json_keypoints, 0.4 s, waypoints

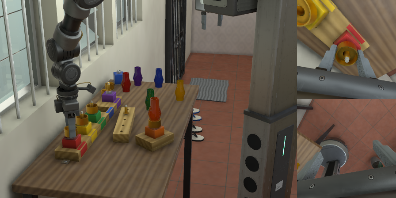R 515 -367 1057, 0 0 -100, 0 -100 0, 110. L 239 646 888, 0 0 -100, -94 35 0, 43. Base. Camera -908 1288 1511, 70 -61 -37, -65 -76 -1
{"right": {"points": [515.4, -366.9, 1177.2, 515.3, -301.8, 1057.2, 515.3, -431.8, 1057.2]}, "left": {"points": [238.7, 646.1, 1007.8, 209.4, 656.8, 887.7, 268.5, 635.0, 887.8]}, "base": [0.0, 0.0, 0.000]}

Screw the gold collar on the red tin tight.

{"right": {"points": [515.3, -366.8, 1177.3, 515.2, -301.8, 1057.3, 515.2, -431.8, 1057.3]}, "left": {"points": [238.7, 646.4, 1007.5, 222.9, 668.5, 887.5, 254.6, 623.6, 887.6]}}
